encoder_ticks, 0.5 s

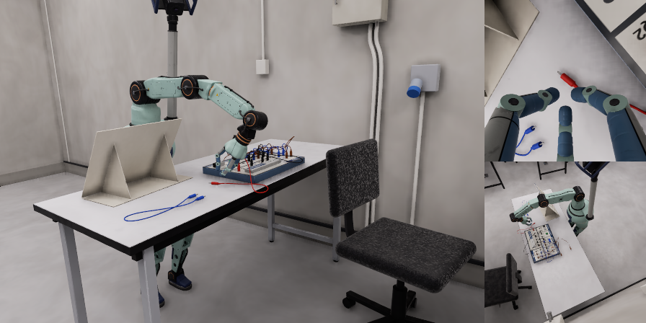R joints 1 73 37 -12 96 -18, 536 -68 815, -55 -20 -81, 77 26 -58, 18, tips 0 -17 147, 15 8 147, -15 9 147. Torso joints 278. Base. Camera 1478 -1069 1174, -62 75 -23, 77 63 -3
2064,2880,2467,1910,3140,1841,18,0,-17,147,15,8,147,-15,9,147,278,0,0,2048

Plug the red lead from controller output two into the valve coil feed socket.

2065,2878,2553,1906,3052,1841,18,0,-18,146,15,8,146,-16,9,147,278,0,0,2048
